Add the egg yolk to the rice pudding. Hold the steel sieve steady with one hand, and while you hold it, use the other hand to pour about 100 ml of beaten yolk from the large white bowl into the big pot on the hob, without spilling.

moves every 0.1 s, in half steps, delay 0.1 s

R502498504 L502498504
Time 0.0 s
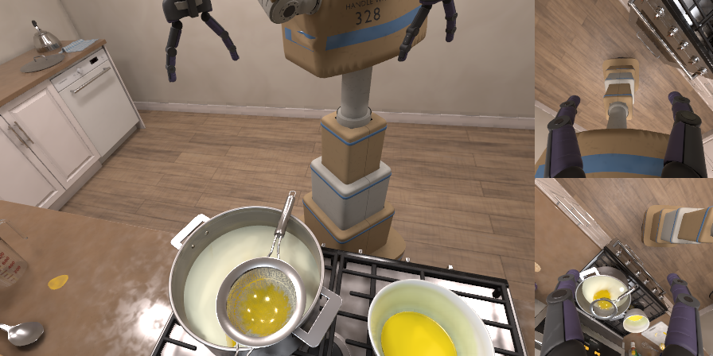C544 R457568410500600500588500547126t500426646i500574647e514487423 L584581428500600500412500453126t500575646i500426647e615493479

R502500504 L502500504
R500506504e498514492 L500508504e500514496
R500516504e499528487 L500518504e500524496
R500526504e499538487 L502526504e500534496
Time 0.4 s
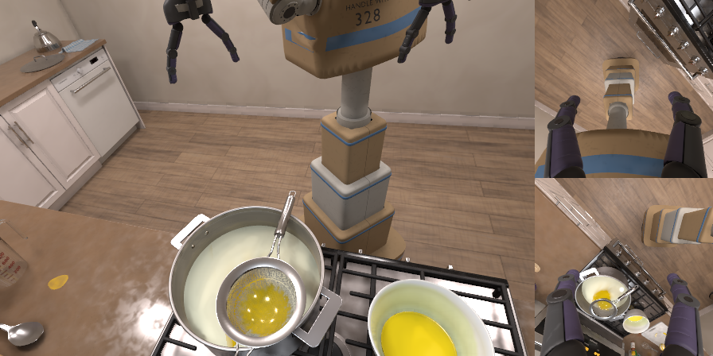C544 R457569410500600500588500547126t500426646i500574647e514488423 L583582428500600500412500453126t500575646i500426647e616494479

R502534504e499544487 L502532504e500540496
R502542504e500550486 L502542504e502546494
R502548504e497552482 L500550504e502550489
R501544503e497550486 L500546504e501548491
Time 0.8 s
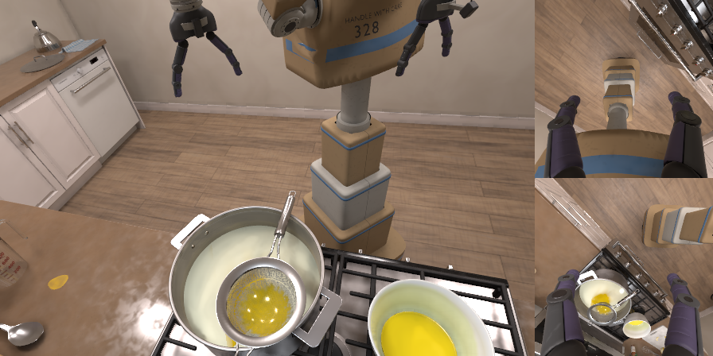C544 R457578410500600500588500547126t500426646i500574647e514498420 L584591428500600500412500453126t500575646i500426647e616502478

R500540504e497546491 L501540503e499544494
R501540506e498544492 L502538504e499544497
R501540506e498546492 L502540504e500544496
R502536504e499544494 L502536504e499544497
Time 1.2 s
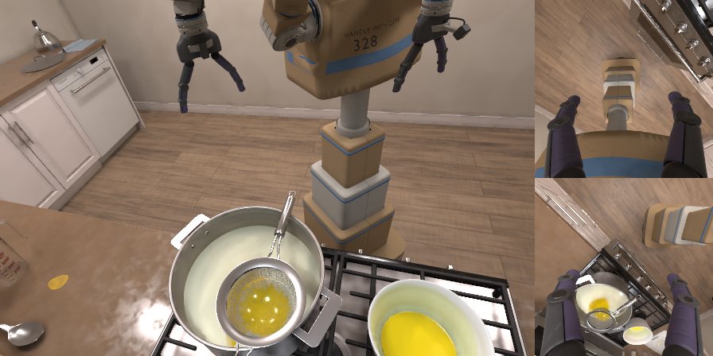C544 R457588410500600500588500547126t500426646i500574647e514508418 L584601428500600500412500453126t500575646i500426647e617512477

R501536503e499544494 L500538504e499544497
R501536503e499544494 L500538504e499544497
R501538503e499544494 L502538504e498544496
R501536506e499544494 L502536504e499542497
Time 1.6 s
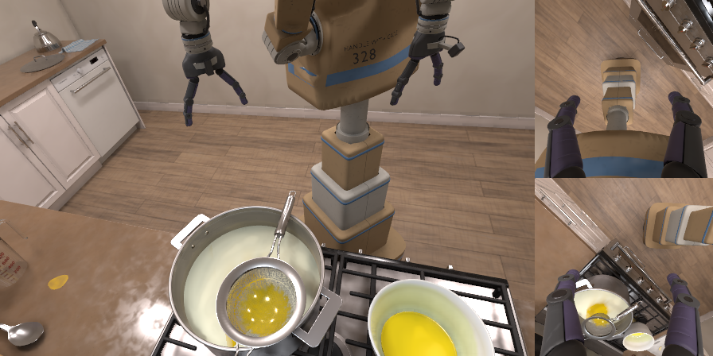C544 R457597410500600500588500547126t500426646i500574647e514518416 L584610428500600500412500453126t500575646i500426647e617522477

R501538506e498544492 L501538503e500544496
R502538504e497544493 L501540503e499544494
R501532503e498540496 L501534503e499540497
R501534503e499542494 L502536504e499542497
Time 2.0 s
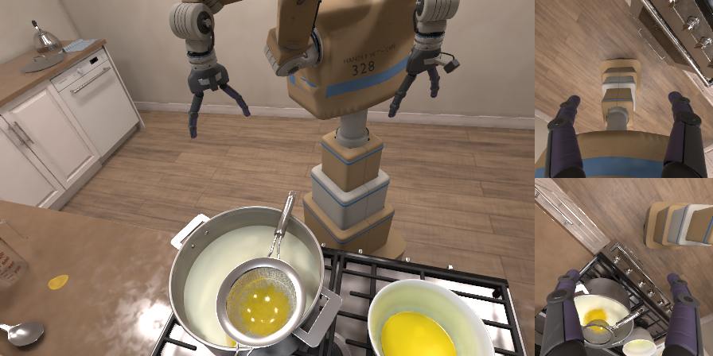C544 R457606410500600500588500547126t500426646i500574647e514527415 L584619428500600500412500453126t500575646i500426647e618531476

R502538504e498546492 L501538506e499544497
R501538506e499546494 L500538504e499544497
R500540504e497546493 L501540503e500546496
R501538503e497544493 L501538503e500544496
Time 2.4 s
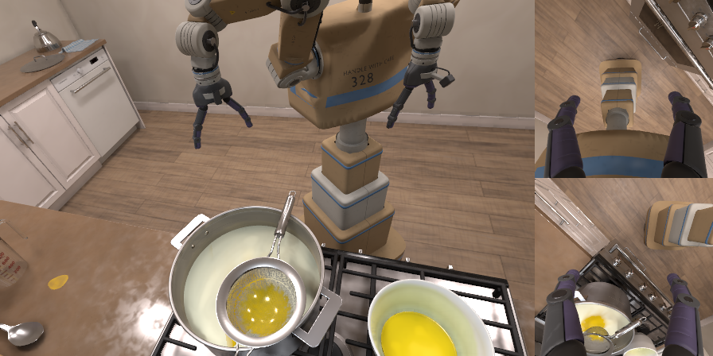C544 R457614410500600500588500547126t500426646i500574647e514537414 L584627428500600500412500453126t500575646i500426647e618540476

R501540503e498546492 L502540504e500544496
R502536504e498546492 L502538504e500544496
R502536504e498546492 L501538503e500544496
R501532503e499544494 L501534503e499542497
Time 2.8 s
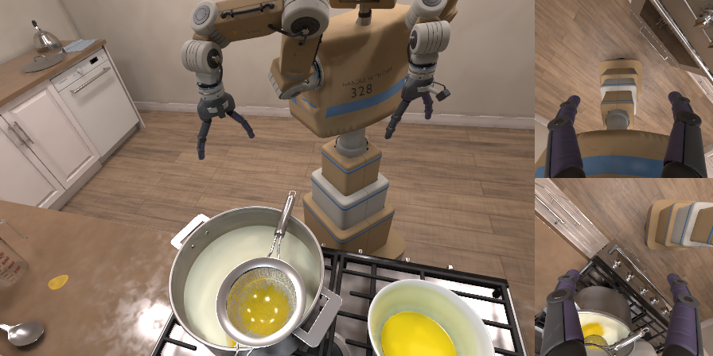C544 R457623410500600500588500547126t500426646i500574647e513547413 L584636428500600500412500453126t500575646i500426647e619549475

R501526503e498540499 L501526503e497538501
R500514504e498526499 L500514504e498526499
R501504506e498514496 Le499514497
L502500504
